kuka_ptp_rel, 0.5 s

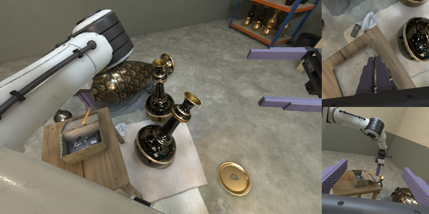R joints 46 33 -21 83 -52 89 -72, 465 -92 906, -21 97 -7, 96 22 18, 128. L joints 94 -7 117 92 -85 -60 114, 450 496 593, 13 5 -99, 34 -94 0, 5. Torso joints 142. Head 20 50. Camera 142 26 1107, 60 22 -76, 34 -94 0

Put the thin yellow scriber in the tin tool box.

R: PTP_REL {A1 -0.26, A2 -0.01, A3 -0.01, A4 -0.05, A5 -0.06, A6 0.03, A7 -0.31}
L: PTP_REL {A1 2.91, A2 -2.63, A3 3.89, A4 13.94, A5 5.46, A6 -0.29, A7 -31.78}
L: GRIP(0.0)
SET_torso({t1 2.4})
